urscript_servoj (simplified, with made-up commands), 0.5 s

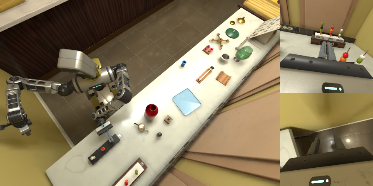R joints 59 122 -36 121 -86 99 78, 235 -529 971, 13 -39 -91, -95 -31 0, 45. L joints 117 -10 -123 102 -146 103 131, 514 -38 945, 98 18 2, 18 -98 1, 5. Torso joints 243. Base. Camera 618 96 1905, -33 18 -92, 41 91 4
right: servoj([1.0291, 2.1245, -0.6329, 2.1168, -1.5055, 1.7268, 1.3563])
right: rq_move(150)
left: servoj([2.0374, -0.1812, -2.1495, 1.7795, -2.5539, 1.7976, 2.2828])
left: rq_move(244)
set_torso([0.243])
set_base([0.000, 0.000, 0.0000])

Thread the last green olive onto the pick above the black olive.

right: servoj([1.0280, 2.1238, -0.6299, 2.1151, -1.5045, 1.7290, 1.3555])
left: servoj([2.0450, -0.1712, -2.1335, 1.7857, -2.5339, 1.7842, 2.2665])
left: rq_move(223)
set_base([0.000, 0.000, -0.0001])
